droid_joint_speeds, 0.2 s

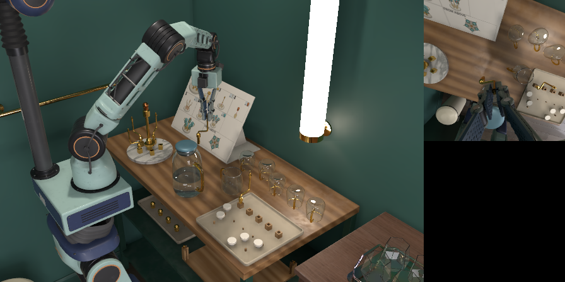R joints 30 38 59 95 -35 69 4, 523 90 1083, -2 -1 -100, 55 -83 0, 9. Torso joints 424. Base. Camera -392 -1197 1894, 51 70 -51, 80 -59 -2

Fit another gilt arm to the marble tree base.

[-0.63, -0.16, -0.23, 0.24, 0.17, -0.31, 1.54, 1.00, 0.003, 0.000, 0.000, 0.00]
